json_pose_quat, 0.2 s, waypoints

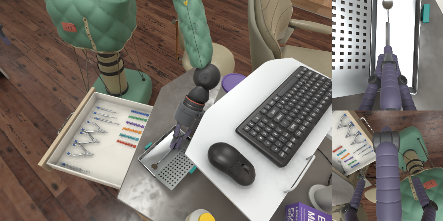R 532 11 972, 0 0 -100, 0 -100 0, 102. L 580 555 721, 57 -20 -80, -9 -98 17, 9. Camera 841 575 1290, -56 -12 -82, -25 97 3
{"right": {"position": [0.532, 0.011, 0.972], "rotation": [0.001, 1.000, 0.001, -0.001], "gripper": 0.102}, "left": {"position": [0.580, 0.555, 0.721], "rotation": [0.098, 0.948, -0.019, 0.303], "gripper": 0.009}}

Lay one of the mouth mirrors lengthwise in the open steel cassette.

{"left": {"rotation": [0.095, 0.949, -0.020, 0.299], "gripper": 0.024}}
